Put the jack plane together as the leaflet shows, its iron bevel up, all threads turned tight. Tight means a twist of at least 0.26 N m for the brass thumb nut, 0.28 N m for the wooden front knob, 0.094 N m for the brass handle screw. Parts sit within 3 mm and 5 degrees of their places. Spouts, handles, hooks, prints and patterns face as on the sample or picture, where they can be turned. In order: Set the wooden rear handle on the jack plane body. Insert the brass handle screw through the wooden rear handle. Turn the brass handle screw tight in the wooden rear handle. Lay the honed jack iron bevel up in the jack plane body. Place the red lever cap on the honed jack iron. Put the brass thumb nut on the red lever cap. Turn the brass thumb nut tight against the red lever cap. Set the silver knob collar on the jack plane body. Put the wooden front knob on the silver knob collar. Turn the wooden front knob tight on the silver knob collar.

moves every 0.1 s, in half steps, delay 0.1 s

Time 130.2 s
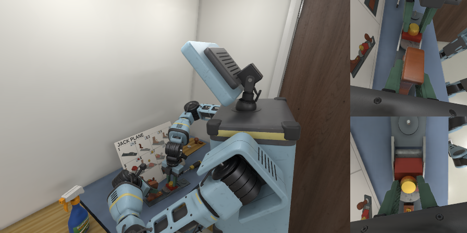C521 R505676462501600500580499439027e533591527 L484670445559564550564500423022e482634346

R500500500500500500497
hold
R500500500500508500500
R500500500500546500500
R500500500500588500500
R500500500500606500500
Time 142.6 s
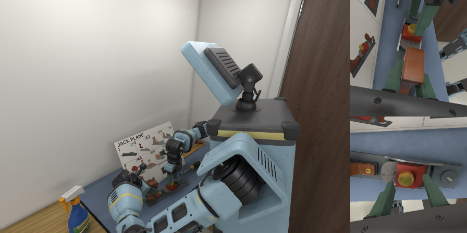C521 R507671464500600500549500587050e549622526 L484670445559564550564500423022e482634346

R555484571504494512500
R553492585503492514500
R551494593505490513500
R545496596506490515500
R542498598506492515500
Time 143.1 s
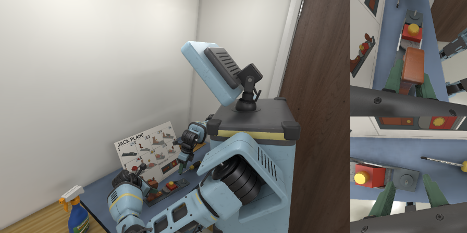C521 R522667485488599504543502590050e572614542 L484670445559564550564500423022e482634346

R540496599505492513500
R537496598505492513500
R535498601506492515500
R535500601506492515500
R532498601506492515500
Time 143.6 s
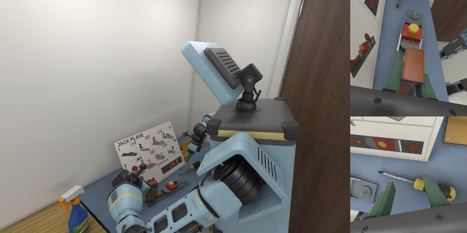C521 R532667513474596507535503594050e605595550 L484670445559564550564500423022e482634346

R530498601506490515500
R527500603506490515500
R527500603504492516500
R524500602504492516500
R520500603506492515500e528474485
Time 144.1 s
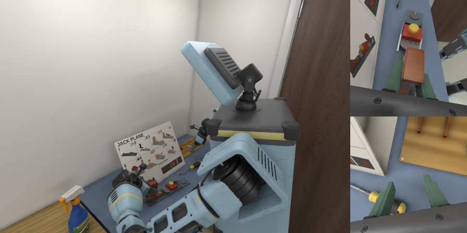C521 R540666541459591509526503596050e625576547 L484670445559564550564500424022e482634346

R516500600506492515500
R511502596506492515500
R509504590505492513500
R500506583506494511500
R495510577505496509500
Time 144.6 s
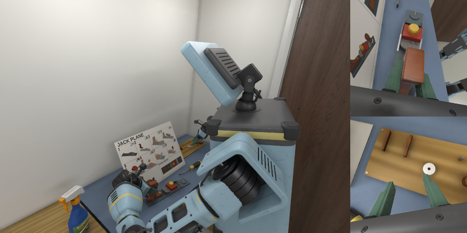C521 R543667567447584509519501598050e629571545 L484670445559564550564500424022e482634346

R490516555503496505500
R487520532
R491514514501498502500
hold
hold
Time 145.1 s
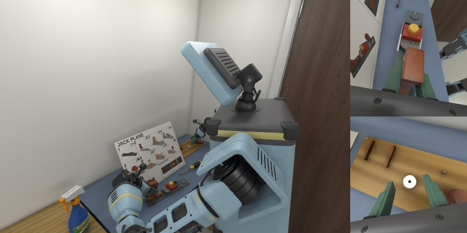C521 R541671578443582509516501599050e625577547 L484670445559564550564500423022e482634346

hold
hold
hold
R496514497
R492528497502502499500
R490538498
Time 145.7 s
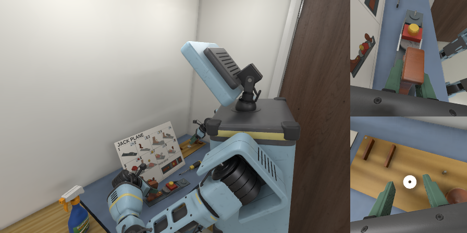C521 R540673578443582509516500599050e624577547 L484670444558564550564500424022e482634346

R489536501502500499500
R489534501
R493526499
R497514499
hold
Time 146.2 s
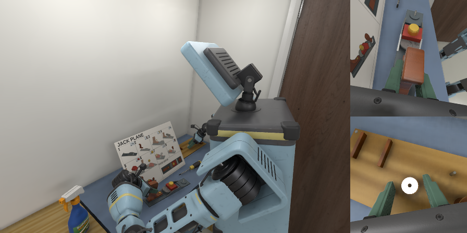C521 R538681578444582510517499599050e620584548 L484670445559564550564500423022e482634346

R501500502
hold
hold
R500500500500500500471
R498500501499500498500
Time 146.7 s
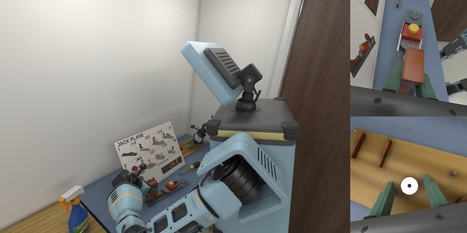C521 R538682578444582510517499599050e619584549 L484670445559564550564500423022e482634346

hold
hold
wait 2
R501498502500500500492
hold
hold
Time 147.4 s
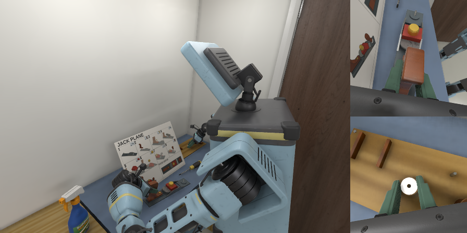C521 R537681578445583510517500599028e619585549 L484670445559564550564500424022e482634346

hold
R500484500
R503468496
R508458480500492500500
R511458460500484500500
R512464444498474501500
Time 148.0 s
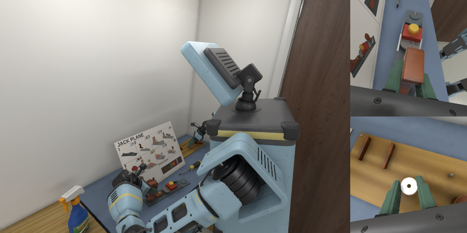C521 R538676577445583509514499599028e622580548 L484670445559564550564500423022e482634346

R509474435498466501500
R506484429500464500500
R503488428500464500500e512498494
R501488428498462501500
R499490428498462501500
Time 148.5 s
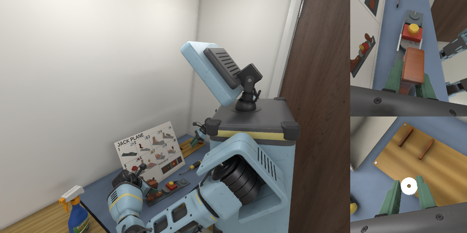C521 R540669559445583492484500599028e627575546 L484670445559564550564500424022e482634346

R499492428499464498500
R496494428499464498500
R496496428498464501500
R496498428498464501500
R495498430500464500500
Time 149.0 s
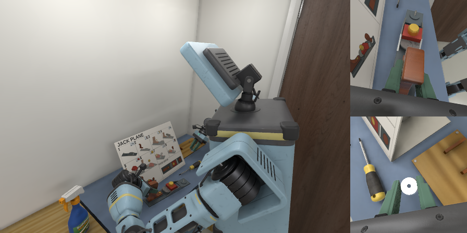C521 R540667539451583472451501587028e627575546 L484670445559564550564500424022e482635346

R493498429500464500500
R493498429500464500500
R494498431499464498500
R491500430497462499500
R489500431498462501500
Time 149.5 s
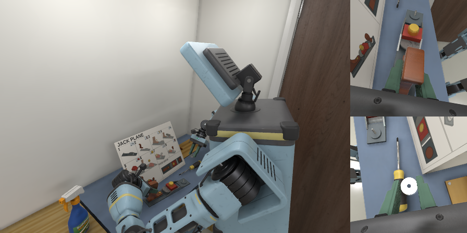C521 R538667519464583457424501565028e622580548 L484670445558564550564501424022e482635346

R489502431500464500500
R489502431500464500500
R487502432500464500500
R486502435500464500500
R485504436498464501500e441536504
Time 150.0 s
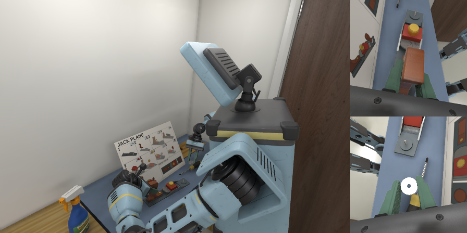C521 R535667500482582446406501534028e611590550 L484670445558564550564501424022e482635346

R482506435498464501500
R481506438500464500500
R479510439499464498500
R471514445500466500500
R466518452500470500500
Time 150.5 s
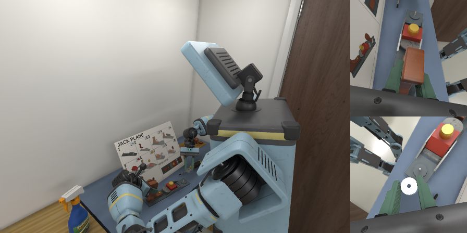C521 R530669483501582442400502500028e593601550 L484670445559564550564501424022e482634346

R474522471500480500500
R484524490500490500500
R493516499
hold
hold
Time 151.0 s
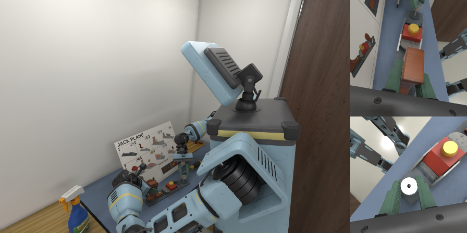C521 R523674476511581443401502483028e580609546 L484670445559564550564500424022e482634346

hold
R502506499503500501500
R504512498504500503500
R504512498
R502510499
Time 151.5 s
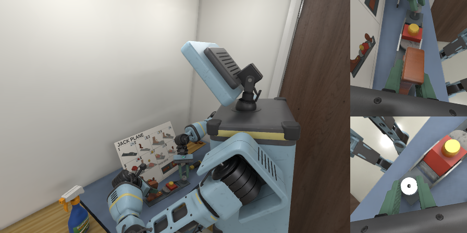C521 R524676476510582444401501484028e580609546 L484670445559564550564501424022e482634346

R500510500
R500510500
hold
R500502500
hold
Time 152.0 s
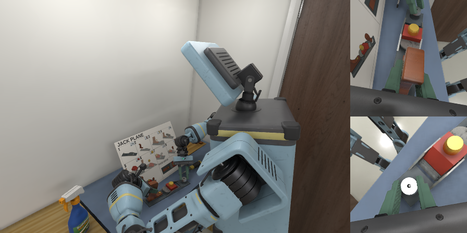C521 R524678476510583444401501484028e580610546 L484670445558564550564501424022e482634346

hold
R502506499
R502512499
R500512500
R500510500
hold
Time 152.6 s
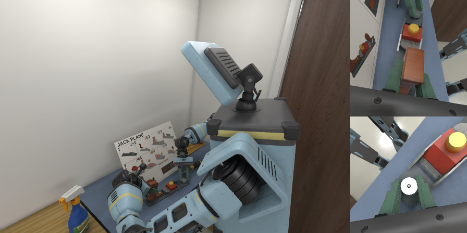C521 R524681476510582444401501484028e580611545 L484670445558564550564500424022e482634346

R500502500
hold
hold
R500500500500500500529
hold
hold
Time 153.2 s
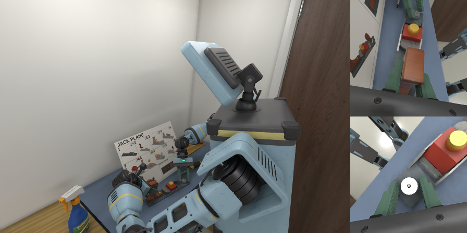C521 R524681476510582444401501484045e580611545 L484670445558564550564501424022e482634346

hold
R500496500
R499484503
R503472510
R519464524503498501500
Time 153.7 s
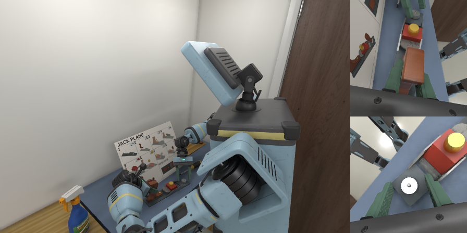C521 R524679477510582444401501484057e580611545 L484670445558564550564501424022e482634346

R537464541505496502500
R547470564509492504500e556450521
R550478582512490505500
R548482592513490504500
R544484597513488504500
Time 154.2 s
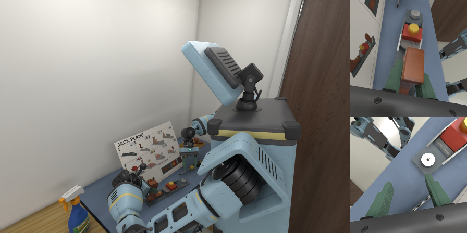C521 R534671493510587452403499478057e593600550 L484670445558564550564501424022e482634346

R538486600514488506500
R535486601516488505500
R533486602516488505500
R532488601514490506500
R530490601514490506500
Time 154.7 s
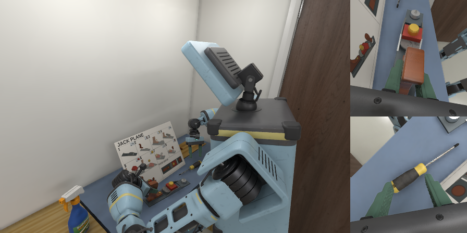C521 R545667521510593466406497467057e609589551 L484670445558564550564500424022e482634346

R528488602516488505500
R524488602516488505500
R522488603514490506500
R522490603513490504500
R520490604516488505500
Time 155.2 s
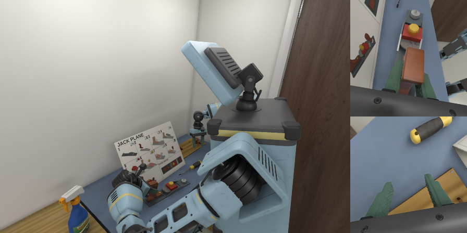C521 R552663549507598479410497457057e618582549 L484670445558564550564501424022e482634346

R517490606516488505500
R514492605514490506500
R510494605514490506500
R504496604516490505500
R499500598513490504500
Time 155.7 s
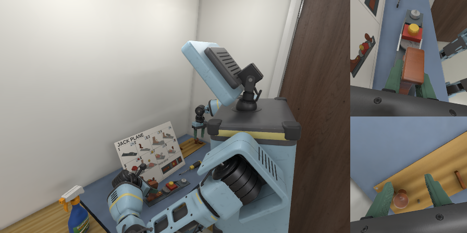C521 R556661579503600493415499447057e619581549 L484670445558564550564501424022e482634346

R494506584511492503500
R491514556508494503500
R492518529
R495512512
hold
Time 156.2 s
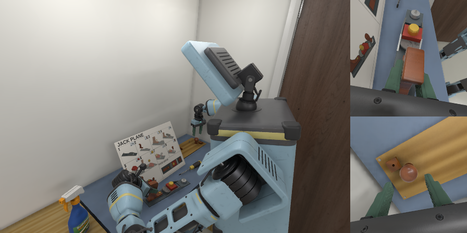C521 R554664595501600500418501443057e612585550 L484670445558564550564501424022e482634346

hold
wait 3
R502500499
R501500497
hold
hold
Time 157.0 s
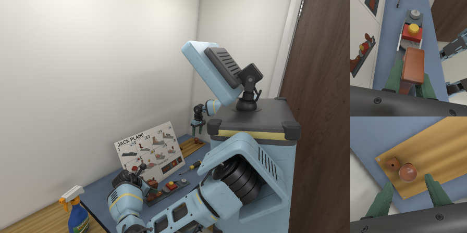C521 R554664595501600500418501443057e611586551 L484670445558564550564501424022e482634346

hold
R503518501
R504534498
R504542498
R502542499e488506502
R500538500
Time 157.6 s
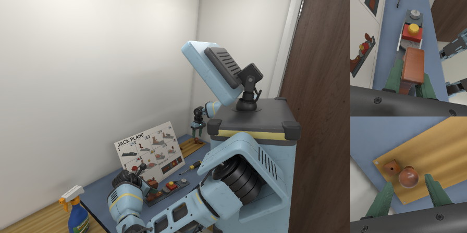C521 R555670595501600500418501443057e610587551 L484670445558564550564500424022e482634346

R500530500
R502518499
hold
hold
hold
hold
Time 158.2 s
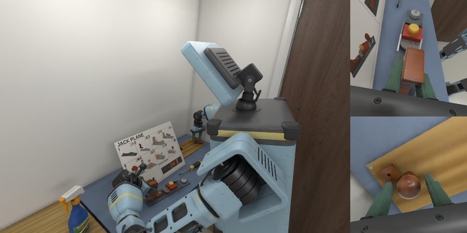C521 R555677595501600500418501443057e608589551 L484670445558564550564501424022e482634346

R500498500500500500471
hold
R500500500498500501500
hold
hold
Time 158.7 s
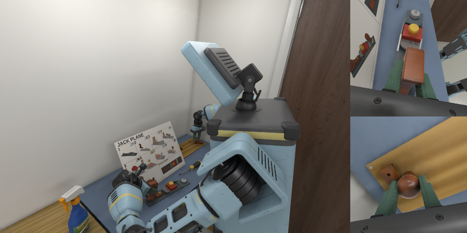C521 R555677595501600500418500443036e608589551 L484670445558564550564501424022e482634346

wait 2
R500484500
R500468496
R502460478500498500500
R503462458500494500500
R495472430500484500500
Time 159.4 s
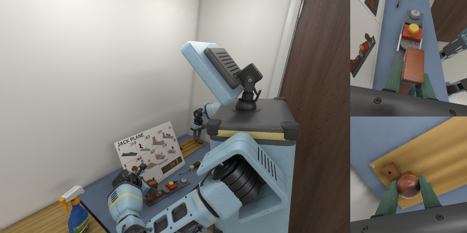C521 R555671593501600500418501442036e611586551 L484670445559564550564500424022e482634346

R486482408500478500500
R480490397498476501500
R478492397498476501500
R478494397497476499500
R476496398497476499500
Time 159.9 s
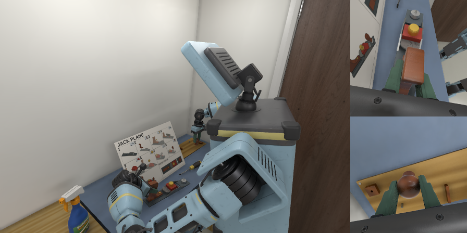C521 R551666568501600500431501427036e618581549 L484670445558564550564501424022e482634346

R474496398498476501500
R474496398500476500500
R474496398500476500500
R473498397498474501500
R472498398498474501500
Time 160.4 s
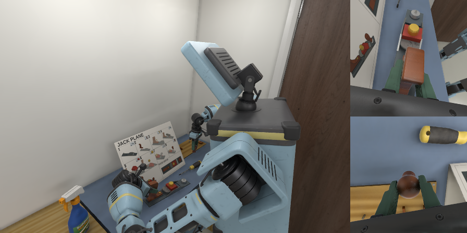C521 R544665540501600500450501413036e615584550 L484670445558564550564501424022e482634346

R472498398499476498500e444530509
R471498400499476498500
R469498401500476500500
R470500399500476500500
R470500399498476501500
